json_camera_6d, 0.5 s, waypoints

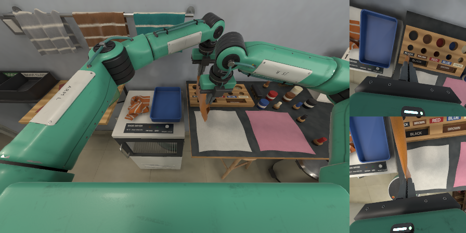R 143 -65 486, 0 49 87, 100 -5 3, 2. L 134 -227 612, -1 49 87, 100 -4 3, 2. Base. Head 0 52. Camera 1388, 0 -61 -79
{"right": {"position": [0.143, -0.065, 0.486], "rotation": [-0.054, -0.869, 0.491, 0.999, -0.046, 0.028], "gripper": 0.002}, "left": {"position": [0.134, -0.227, 0.612], "rotation": [-0.049, -0.871, 0.488, 0.999, -0.039, 0.030], "gripper": 0.002}, "base": [0.000, 0.000, 0.000], "head": [0.002, 0.906]}

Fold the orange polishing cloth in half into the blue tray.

{"right": {"position": [0.083, -0.086, 0.513], "rotation": [0.003, -0.926, 0.378, 1.000, 0.001, -0.004], "gripper": 0.000}, "left": {"position": [0.084, -0.248, 0.640], "rotation": [0.012, -0.927, 0.374, 1.000, 0.013, -0.001], "gripper": 0.000}, "base": [0.000, 0.000, 0.000], "head": [0.003, 0.906]}
